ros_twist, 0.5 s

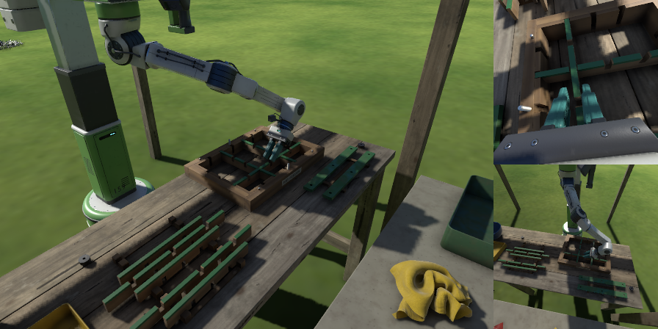R 794 254 74, -3 -71 -71, -100 5 -1, 24. Base. Camera 1451 -672 748, -55 65 -53, 77 63 -2

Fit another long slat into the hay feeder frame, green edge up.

twist: {linear: {x: 0.022, y: -0.198, z: 0.075}, angular: {x: -0.01, y: 0.01, z: 0.03}}
gripper: {position: 0.024}
cmd_vel: {linear: {x: 0.000, y: 0.000}, angular: {z: 0.000}}
